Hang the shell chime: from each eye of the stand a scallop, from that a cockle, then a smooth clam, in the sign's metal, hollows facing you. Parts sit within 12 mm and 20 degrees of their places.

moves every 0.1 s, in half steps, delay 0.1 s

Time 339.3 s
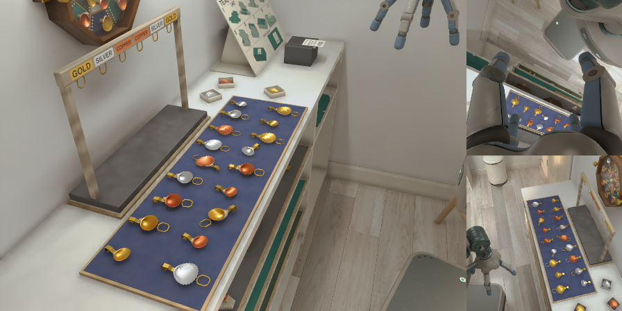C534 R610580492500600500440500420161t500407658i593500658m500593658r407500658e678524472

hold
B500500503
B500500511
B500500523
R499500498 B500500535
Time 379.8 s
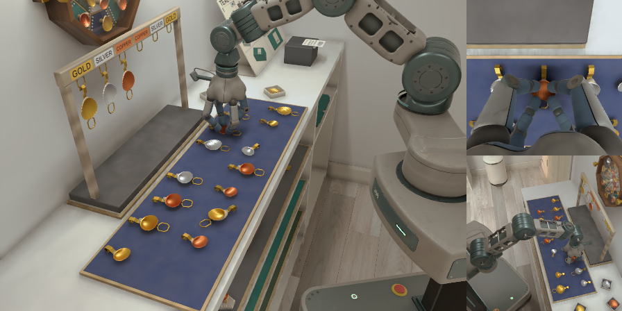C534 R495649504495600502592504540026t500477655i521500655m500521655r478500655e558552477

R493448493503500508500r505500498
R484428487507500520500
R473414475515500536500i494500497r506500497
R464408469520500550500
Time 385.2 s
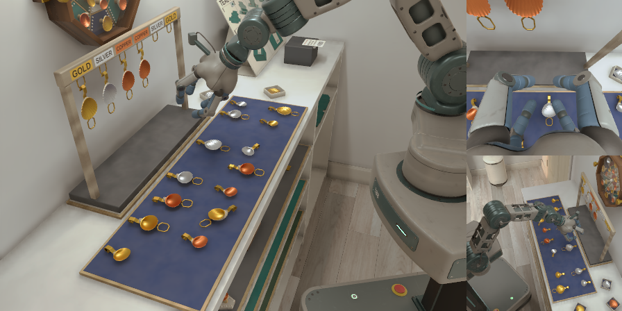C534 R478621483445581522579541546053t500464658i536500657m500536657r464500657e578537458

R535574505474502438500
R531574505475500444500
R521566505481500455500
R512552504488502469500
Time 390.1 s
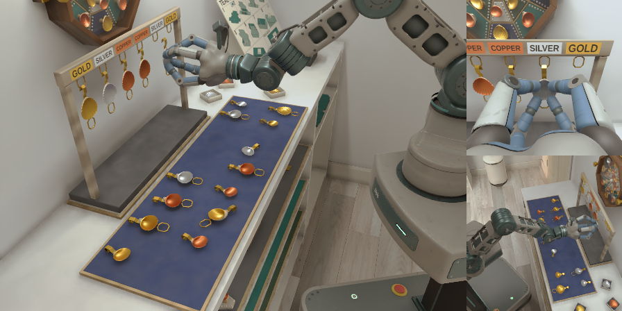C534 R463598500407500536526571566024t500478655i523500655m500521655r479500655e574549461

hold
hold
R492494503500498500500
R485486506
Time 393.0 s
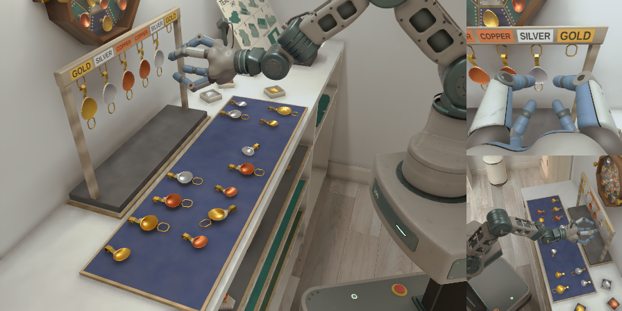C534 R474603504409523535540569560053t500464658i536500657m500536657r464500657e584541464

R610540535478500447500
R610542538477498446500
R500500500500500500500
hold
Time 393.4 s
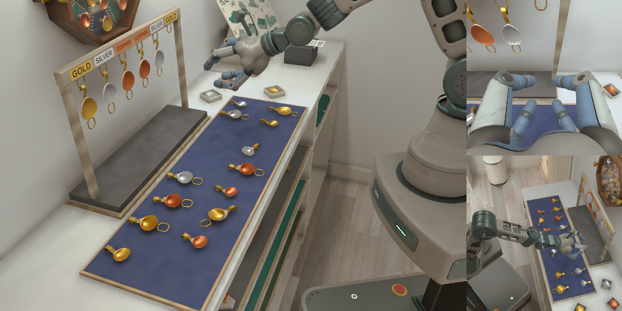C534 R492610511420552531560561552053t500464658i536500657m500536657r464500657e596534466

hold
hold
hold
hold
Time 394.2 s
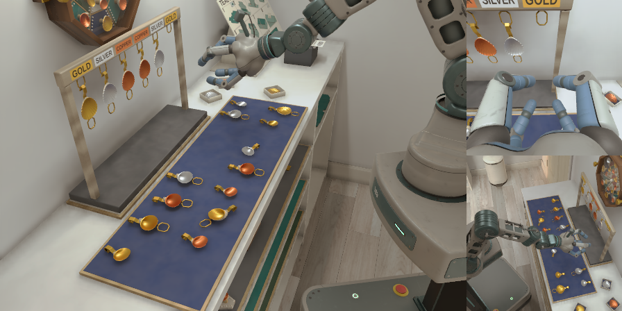C534 R489608512417542535555564553053t500464658i536500657m500536657r464500657e594535466

R502500503 B497500440
B496500434
B496500432
B497500435
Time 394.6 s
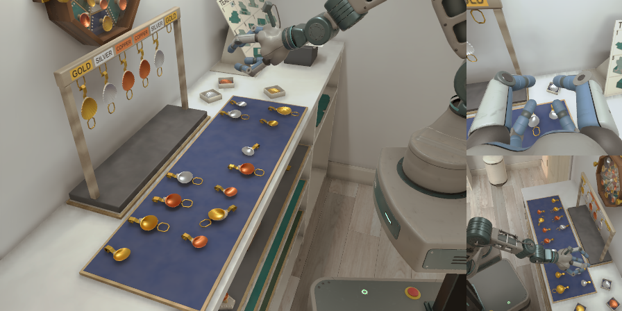C534 R514608539426542552565564540053t500464658i536500657m500536657r464500657e607535471

B497500441
B498500452
B498500466
R497500500 B499500482
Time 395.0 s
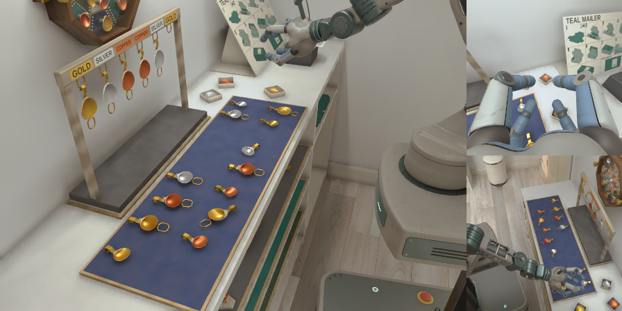C534 R534608553434542562570564531053t500464658i536500657m500536657r464500657e615535472

hold
R496500498
hold
hold
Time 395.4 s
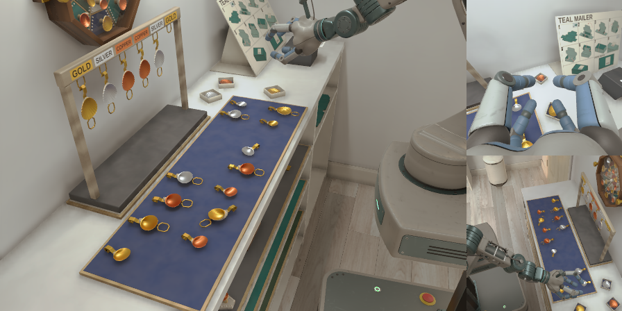C534 R536608554435542563571564529053t500464658i536500657m500536657r464500657e617535472

hold
hold
R501508492495498489500
R503516481488496476500
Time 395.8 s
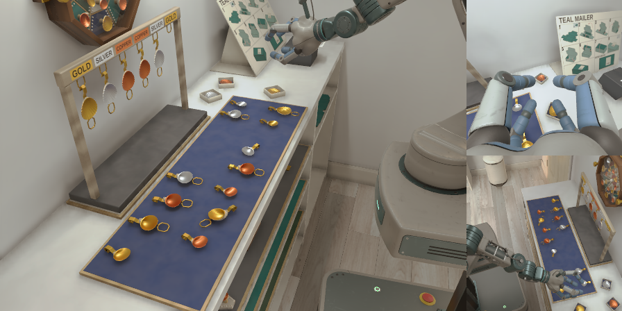C534 R536608554435543563571564529053t500464658i536500657m500536657r464500657e617535472

R504524471480492465500
R506534464474488455500
R506542459469484449500
R505546458467482445500
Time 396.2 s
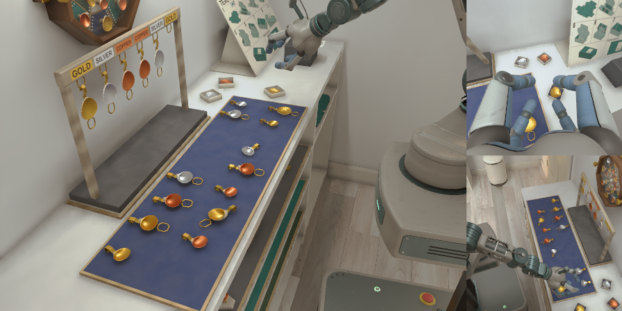C534 R537616545450572547586543527053t500464658i536500657m500536657r464500657e615532472

R505552458464480445500
R506558459462480446500
R505568462460478450500
R504574463461478454500e427542556
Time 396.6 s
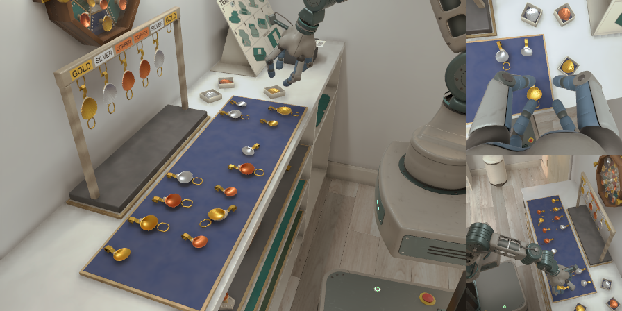C534 R539627537474594523593518532053t500464658i536500657m500536657r464500657e607534478

R502570472469484466500e437546549
R502560482480490478500
R503544491490494490500
R500530497
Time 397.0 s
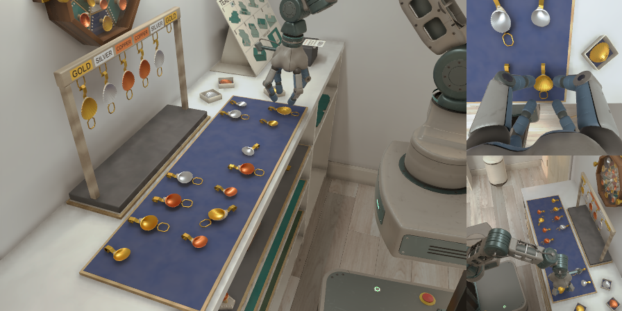C534 R541642531495600502592504540053t500464658i536500657m500536657r464500657e592543489

R500514497
hold
R498500501
hold
hold
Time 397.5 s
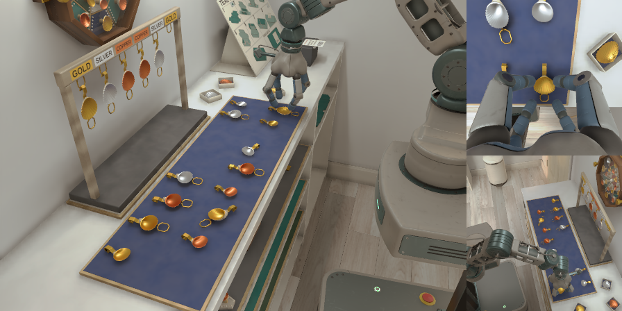C534 R541644531495600502591504540053t500464658i536500657m500536657r464500657e592544489

R500500500
R500502500t500505500i496500500m500495500r504500500
R500510500
R501518502t500505500i496500500r504500500
R501522502t500505500i496500500m500495500r504500500
R500522500i496500500m500495500r504500500
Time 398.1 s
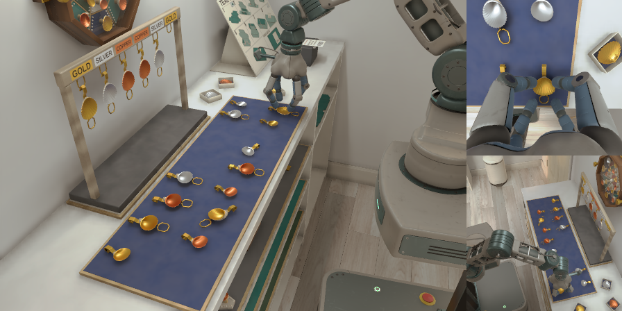C534 R541646531495600502591504540044t500469658i532500657m500532657r468500657e591545490

R500518500t500501500i499500500m500498500r501500500
R500510500t500504498i493500498m500494498r506500498
R500504500t500502499i498500499m500498499r502500499
Rt500505498i494500498m500494498r506500498
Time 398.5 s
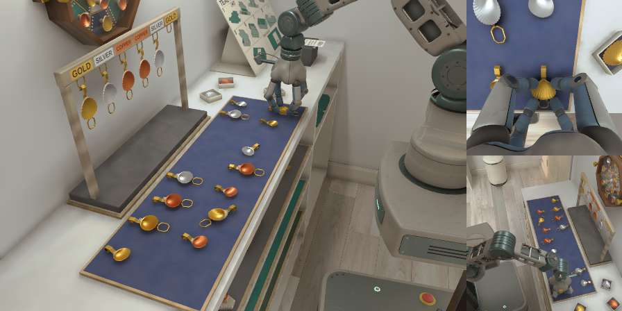C534 R541650531495600502591504540037t500472657i529500657m500528657r471500657e590546490

Rt500506498i492500497m500491497r508500497
Rt500507498i491500497m500490497r509500497
Ri493500497m500492497r507500497
Rr506500498
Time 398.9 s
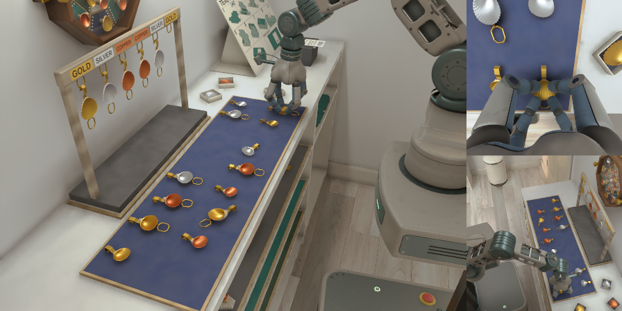C534 R541650531495600502591504540025t500478655i522500655m500521655r477500655e590546490

hold
hold
R500498500
R500494500
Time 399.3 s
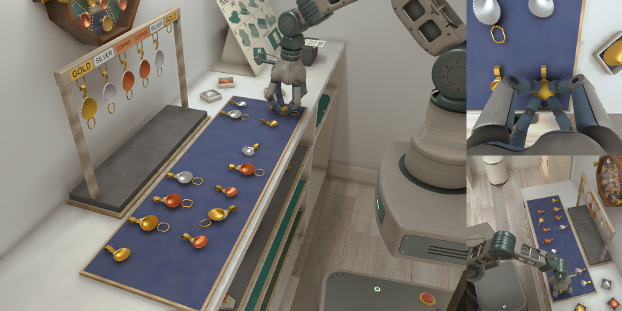C534 R541650531495600502591504540024t500478656i522500655m500521655r478500655e590546490

R499482498
R496468498
R485450496503500508500
R470434492507500517500
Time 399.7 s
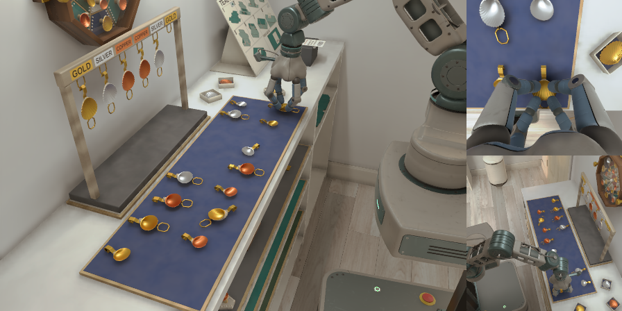C534 R540646531495600502591504540024t500478656i522500655m500521655r478500655e591545489

R453422484513500530500
R434418478517500542500e546468454
R422422476519500548500e546476454
R418430477519500552500
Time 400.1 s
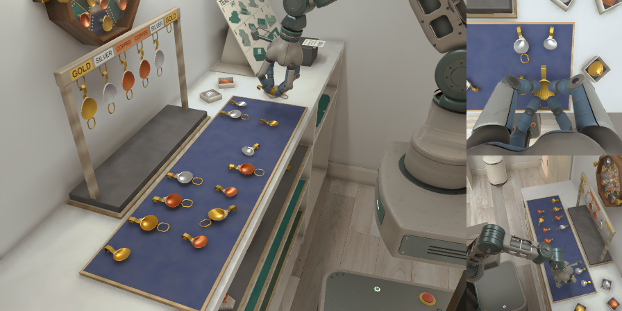C534 R530631528474596511589519541024t500478656i522500655m500521655r478500655e598537482

R414436477522500556500
R411446477522500556500
R408448476522500556500
R407454479522500556500
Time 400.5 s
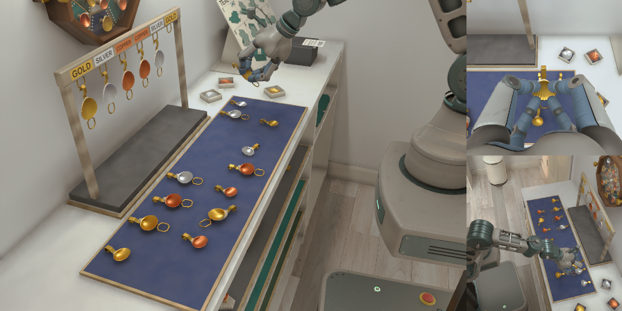C534 R511616524440577524576545546024t500478656i522500655m500521655r478500655e604534474

R406458480525498556500
R404462482525500556500e457536494
R403464483523500557500
R405468483523500557500
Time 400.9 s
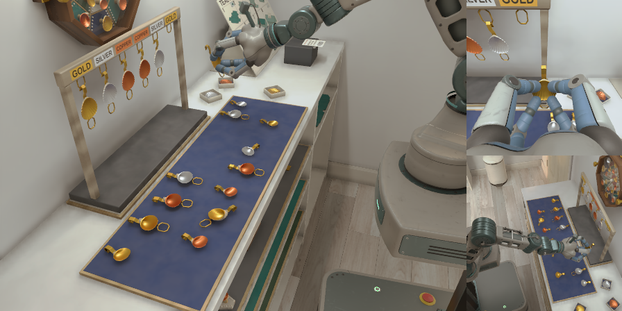C534 R487604519414537534551566556024t500478656i522500655m500521655r478500655e596540472

R418478491522500548500
R436486496516500537500
R458492500510500525500
R475498503506500513500
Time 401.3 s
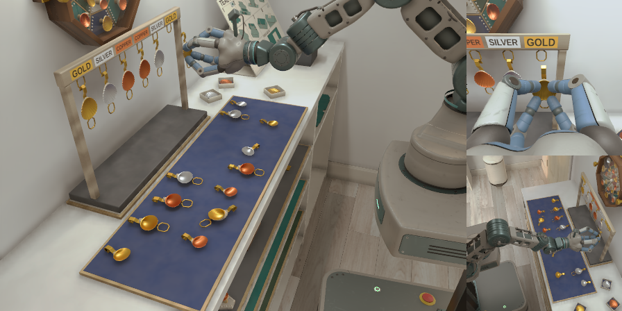C534 R473599517407507536530571564024t500478656i522500655m500521655r478500655e585548473

R488498504
R495500503
hold
hold
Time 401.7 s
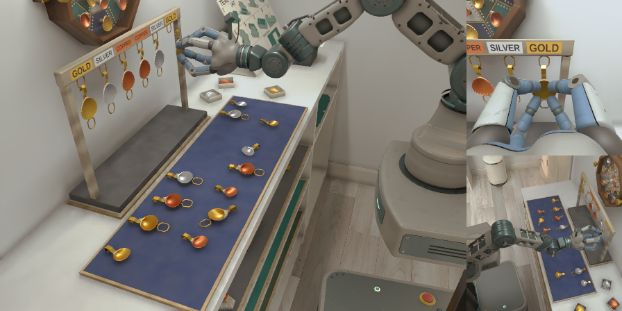C534 R469598517407500536526570566024t500478656i522500655m500521655r478500655e582552474

hold
R492492503498496501500
R486486508496494501500
R482488510
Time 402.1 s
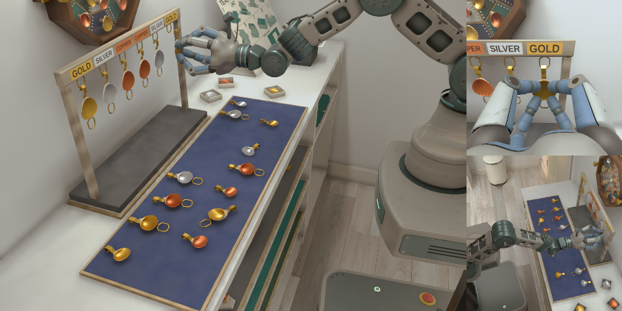C534 R467597518406500534524572566024t500478656i522500655m500521655r478500655e581552475

R483494507
R485500506
R486504505
R492508503
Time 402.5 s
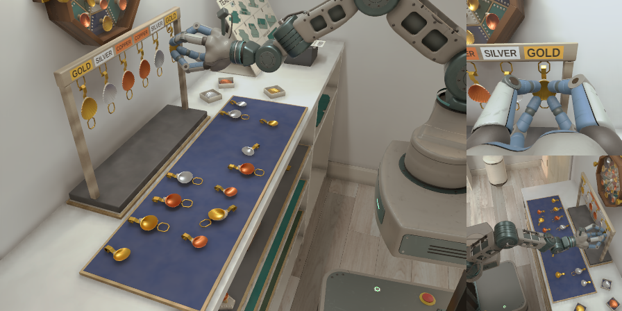C534 R464596519406501534524572565024t500478656i522500655m500521655r478500655e580552476

R497510502
R500514500
R500514500
hold
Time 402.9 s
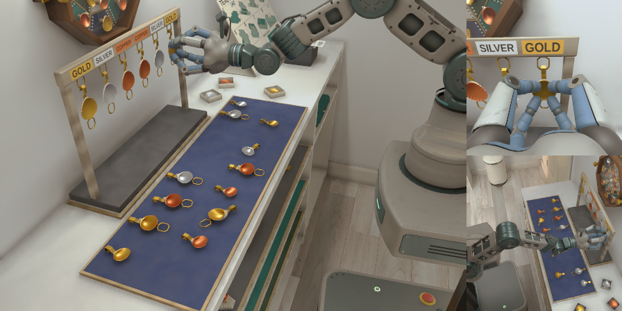C534 R464599520406501534524572565024t500478656i522500655m500521655r478500655e578554477

R500502500
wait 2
Rt500503499i495500498m500496498r504500498
R500502500500498500500t500499500i499500500m500501500r501500500
Rt500495502i504500502m500506502r495500502
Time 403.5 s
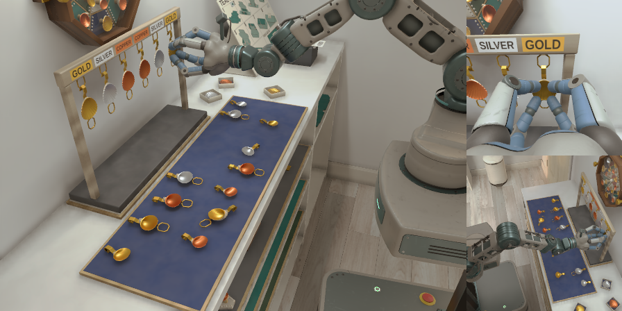C534 R464599519406500534524572565024t500478656i522500655m500521655r478500655e578554477

Rt500494502i506500503m500507503r494500503
Rt500494502i507500503m500507503r493500502
R500498500i504500501m500504501r496500501
Rt500499500
